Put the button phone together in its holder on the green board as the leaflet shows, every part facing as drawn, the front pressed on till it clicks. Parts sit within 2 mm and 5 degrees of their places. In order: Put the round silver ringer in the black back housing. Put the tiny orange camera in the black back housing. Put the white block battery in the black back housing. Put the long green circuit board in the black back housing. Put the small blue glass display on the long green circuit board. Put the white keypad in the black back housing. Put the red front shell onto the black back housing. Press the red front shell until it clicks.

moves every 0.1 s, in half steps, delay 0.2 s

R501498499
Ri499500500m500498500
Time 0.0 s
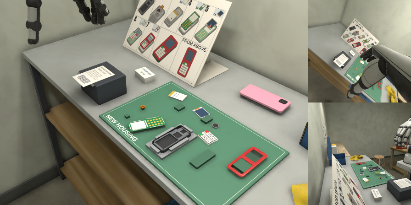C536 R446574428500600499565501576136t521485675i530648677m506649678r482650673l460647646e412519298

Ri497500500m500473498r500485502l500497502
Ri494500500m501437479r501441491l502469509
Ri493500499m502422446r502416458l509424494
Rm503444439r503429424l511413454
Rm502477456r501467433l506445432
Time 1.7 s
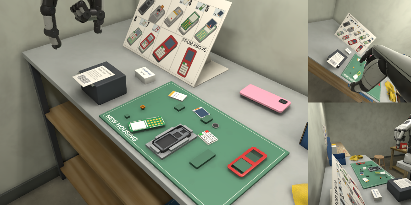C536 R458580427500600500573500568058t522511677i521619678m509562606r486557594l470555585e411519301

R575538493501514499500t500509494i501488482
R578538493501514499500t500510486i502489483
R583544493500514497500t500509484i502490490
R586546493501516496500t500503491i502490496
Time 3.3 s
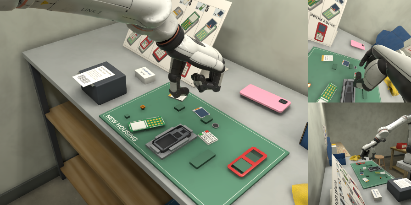C536 R530623421500600500595500532013t524542654i525590657m509561605r486557594l470555585e434523334

R555548496501512496500t500498500i500498499r500501499
R547546496501510496500t500503498i501493497m500500497r500501497l500500497
R535544496501510496500t500501500i500499500m500501500r500501500l501500500
R527540498500510497500t501502499i501497499r500500499l501500500
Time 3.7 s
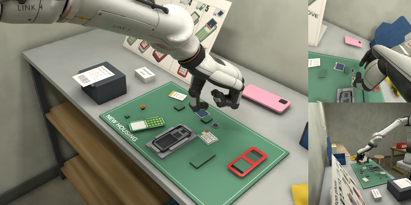C536 R542635420501600500597499523012t524542654i525588656m509561605r486557593l470556584e443528340

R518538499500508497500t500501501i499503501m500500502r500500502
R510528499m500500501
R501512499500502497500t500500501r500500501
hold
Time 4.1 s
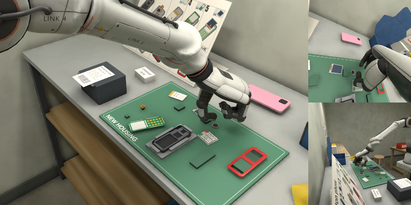C536 R547643420502600500598498517010t524544654i525589656m509562605r486557594l470556584e448532344

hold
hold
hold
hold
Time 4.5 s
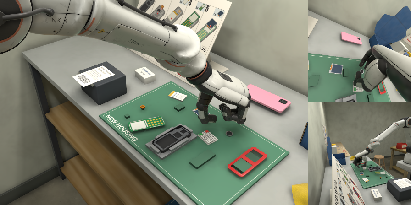C536 R547643420503600500599497517010t524544654i525589656m509562605r486557594l470556584e447532344

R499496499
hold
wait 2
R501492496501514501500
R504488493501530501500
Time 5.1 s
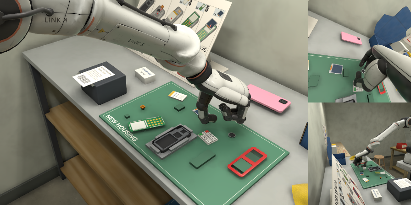C536 R547643420503600500599497517010t524544654i525589656m509562605r486557594l470556584e447532344

R507488487500540500500
R510494484500546500500
R511498483500552500500
R514502480497554500500
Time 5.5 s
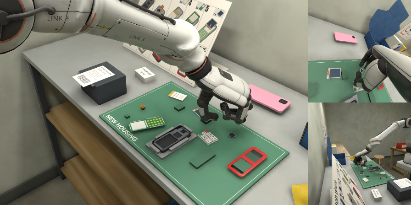C536 R548641418502600501600498494010t524544654i525589656m509562605r486557594l470556584e448533347

R514506480497556500500
R514510480499556501500
R513514482499552501500
R511520483499550501500
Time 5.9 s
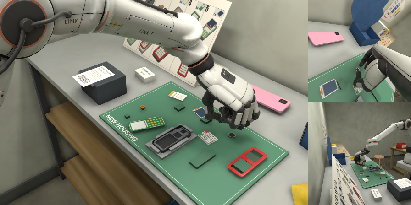C536 R552642413502600500586498450010t524544654i525589656m509562605r486557594l470556584e453540355

R508526489497542500500
R506528491497532500500
R501518496499520501500
hold
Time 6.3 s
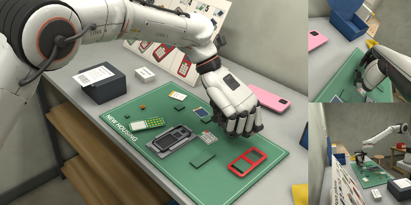C536 R554646411502600499568498427011t524544654i525589656m509562605r486557594l470556584e460549361

hold
hold
R497502497
R496504496
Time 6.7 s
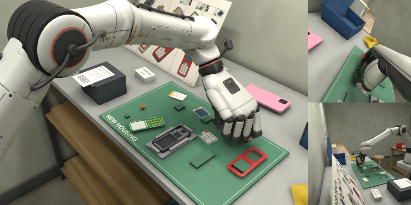C536 R554648411501600498564498423011t524544654i525589656m509562605r486557594l470556584e461551362

hold
R499500499
hold
hold
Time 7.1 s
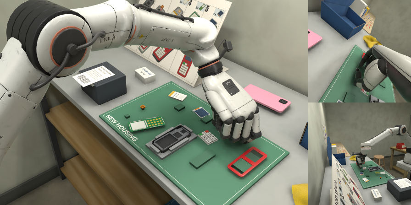C536 R553649410501600498564498423011t524544654i525589656m509562605r486557594l470556584e461551362

hold
R499500499
R499504499
R499506499
R499506499
R499504499
R499498499
